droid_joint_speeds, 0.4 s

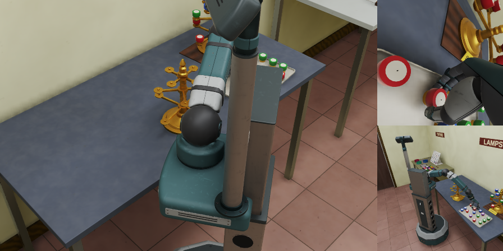R joints 91 67 64 18 -40, 43 -711 28, -38 -2 -92, 50 -84 -19, 31, tips 15 24 125, 24 69 126, 6 69 125. Torso joints 630. Base. Camera -133 994 1240, 17 -73 -66, -97 -22 0

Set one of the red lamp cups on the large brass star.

[-0.04, -0.25, 0.17, 0.08, -0.01, 0.84, 0.001, 0.003, -0.001, -0.002, -0.006, -0.001, -0.002, -0.004, 0.000, 0.000, 0.000, 0.000, 0.000]
